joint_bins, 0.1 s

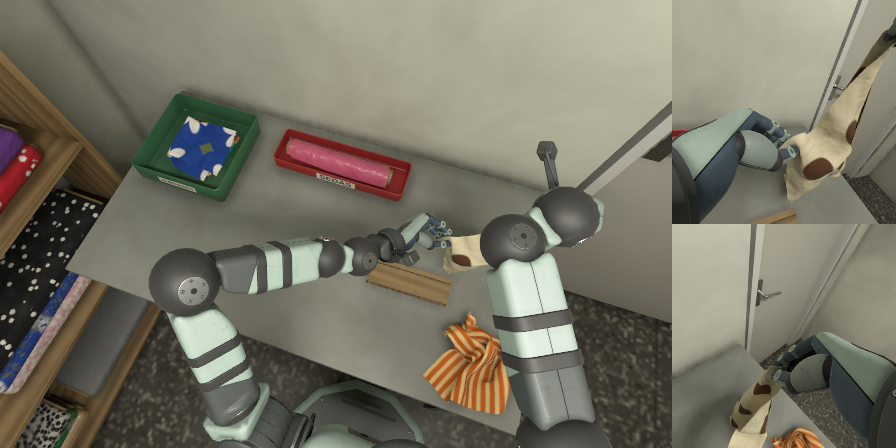R joints 159 -13 26 59 73 -53 38, 554 -125 379, 42 23 -88, 31 -95 -10, 0, tips 12 37 103, 17 46 105, 3 45 104, -11 42 102. L joints 148 31 36 121 -1 16 24, 515 1 222, 11 -87 -48, -99 -10 -4, 0, tips 13 -35 103, 17 -47 105, 3 -48 104, -10 -44 102. Torso joints 592. Base. Camera 164 101 957, 38 15 -91, 35 -94 -1

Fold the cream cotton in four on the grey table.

131 128 130 137 128 132 140 0 128 128 128 128 128 128 128 128 128 128 128 128 137 129 126 125 135 115 126 0 128 128 128 128 128 128 128 128 128 128 128 128 129 128 128 128
